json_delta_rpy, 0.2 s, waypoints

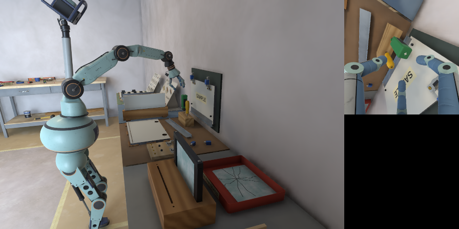R 734 168 1098, 40 -1 -92, 92 -5 40, 68, tips 0 -41 146, 36 21 146, -36 22 146. Base. Camera 253 -1361 1374, 25 92 -30, 96 -27 -2

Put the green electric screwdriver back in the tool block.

{"arm": {"position": {"x": -41.8, "y": -9.9, "z": 17.4}, "rotation": {"roll": 0.0, "pitch": 0.3, "yaw": 0.0}, "thumb": {"thumb_x": 0.0, "thumb_y": -0.2, "thumb_z": 0.0}, "index": {"index_x": 0.9, "index_y": 0.7, "index_z": -0.1}, "middle": {"middle_x": 0.3, "middle_y": -0.3, "middle_z": -0.1}}, "base": {"forward": 0.0, "left": -0.2, "turn_left": 0.0}}
